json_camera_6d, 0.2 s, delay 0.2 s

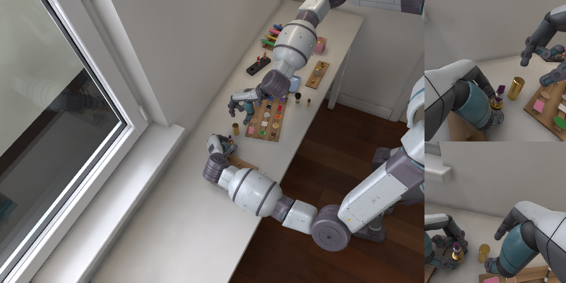R 116 -103 1427, -8 71 70, -75 -51 43, 28, tips 22 25 153, 22 91 155, 9 55 93. L 79 10 1461, 60 -3 80, 66 59 -47, 10, tips 22 -37 153, 24 -79 155, 9 -55 79. Base. Camera 1275, -14 -51 -85
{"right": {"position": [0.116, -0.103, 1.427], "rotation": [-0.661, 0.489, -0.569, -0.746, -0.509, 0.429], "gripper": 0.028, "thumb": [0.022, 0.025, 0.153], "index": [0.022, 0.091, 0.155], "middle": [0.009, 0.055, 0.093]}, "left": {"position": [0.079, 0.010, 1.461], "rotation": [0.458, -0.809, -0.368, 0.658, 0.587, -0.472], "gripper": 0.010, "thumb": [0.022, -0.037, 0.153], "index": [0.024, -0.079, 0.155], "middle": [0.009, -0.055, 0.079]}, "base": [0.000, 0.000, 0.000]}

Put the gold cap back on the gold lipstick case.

{"right": {"position": [0.104, -0.076, 1.458], "rotation": [-0.661, 0.488, -0.570, -0.746, -0.510, 0.429], "gripper": 0.024, "thumb": [0.022, 0.027, 0.154], "index": [0.022, 0.088, 0.155], "middle": [0.009, 0.054, 0.093]}, "left": {"position": [0.080, 0.011, 1.463], "rotation": [0.458, -0.809, -0.368, 0.657, 0.587, -0.473], "gripper": 0.000, "thumb": [0.024, -0.053, 0.149], "index": [0.026, -0.061, 0.150], "middle": [0.009, -0.055, 0.079]}, "base": [0.000, 0.000, 0.000]}
